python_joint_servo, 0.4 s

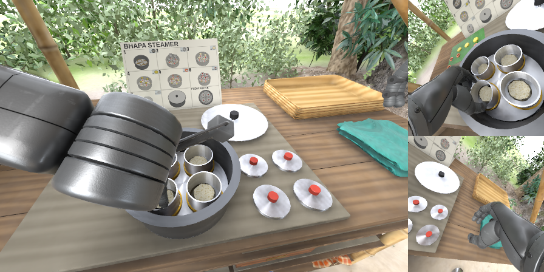R joints 130 65 -69 106 -90 104 -140, 456 -326 242, -1 0 -100, 100 0 -1, 33, tips 15 23 124, 23 71 125, 7 71 125, -10 40 66, -21 39 59. L joints 149 29 -104 133 100 -95 130, 370 114 97, 0 0 -100, -84 -55 0, 38, tips 15 -11 125, 15 -83 126, 6 -43 73, -10 -41 65, -22 -39 59. Torso joints 153. Base. Camera 191 4 380, 77 6 -63, 6 -100 -1
right.servo_j([2.276, 1.136, -1.209, 1.844, -1.568, 1.811, -2.446])
right.gripper.move(0.033)
right.move_thumb(0.015, 0.023, 0.124)
right.move_index(0.023, 0.071, 0.125)
right.move_middle(0.007, 0.071, 0.125)
right.move_ring(-0.010, 0.040, 0.066)
right.move_little(-0.021, 0.039, 0.059)
left.servo_j([2.605, 0.499, -1.807, 2.326, 1.740, -1.661, 2.263])
left.gripper.move(0.038)
left.move_thumb(0.015, -0.011, 0.125)
left.move_index(0.015, -0.083, 0.126)
left.move_middle(0.006, -0.043, 0.073)
left.move_ring(-0.010, -0.041, 0.065)
left.move_little(-0.022, -0.039, 0.059)
torso.move(0.153)
base.move(0.000, 0.000, 0.000)

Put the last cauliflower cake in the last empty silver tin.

right.move_thumb(0.015, 0.022, 0.124)
right.move_ring(-0.010, 0.040, 0.067)
left.servo_j([2.612, 0.504, -1.801, 2.325, 1.749, -1.666, 2.256])
left.gripper.move(0.034)
left.move_thumb(0.015, -0.014, 0.125)
left.move_index(0.015, -0.081, 0.126)
left.move_middle(0.006, -0.043, 0.074)
left.move_ring(-0.010, -0.041, 0.066)
base.move(0.000, 0.000, 0.001)
